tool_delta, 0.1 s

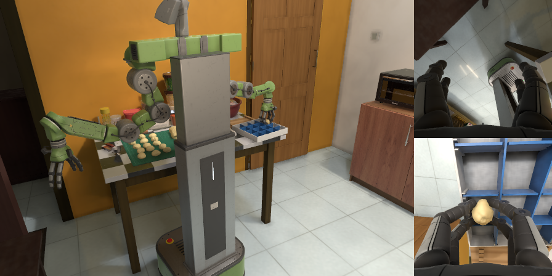R 404 709 1953, 0 100 0, -85 0 -53, 20, tips 18 -19 146, 18 18 147, -18 17 146, -18 -18 146. L -642 616 1092, 0 100 0, 21 0 98, 126, tips 18 74 147, 18 -74 147, -18 -74 147, -18 74 147. Base. Camera 754, -2 39 92, 100 4 0

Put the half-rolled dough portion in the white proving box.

R498505480500500500530t500479501i500522501m500522501r500478501 L500500500
